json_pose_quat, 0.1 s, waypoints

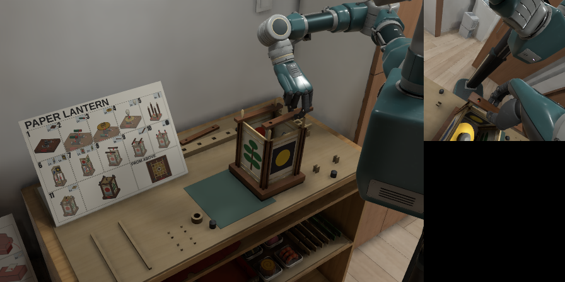R 328 -196 277, 1 0 -100, -88 48 -1, 14, tips 15 30 124, 24 59 126, 7 60 125, -10 42 56, -22 42 51. Base. Camera 49 780 881, 39 -71 -58, -88 -48 0
{"arm": {"position": [0.328, -0.196, 0.277], "rotation": [0.006, -0.510, 0.860, 0.000], "gripper": 0.014, "thumb": [0.015, 0.030, 0.124], "index": [0.024, 0.059, 0.126], "middle": [0.007, 0.060, 0.125], "ring": [-0.010, 0.042, 0.056], "little": [-0.022, 0.042, 0.051]}, "base": [0.000, 0.000, 0.000]}

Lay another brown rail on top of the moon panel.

{"arm": {"position": [0.327, -0.197, 0.269], "rotation": [0.002, -0.510, 0.860, 0.000], "gripper": 0.000, "thumb": [0.018, 0.053, 0.116], "index": [0.022, 0.048, 0.122], "middle": [0.005, 0.049, 0.121], "ring": [-0.011, 0.042, 0.056], "little": [-0.021, 0.041, 0.052]}}
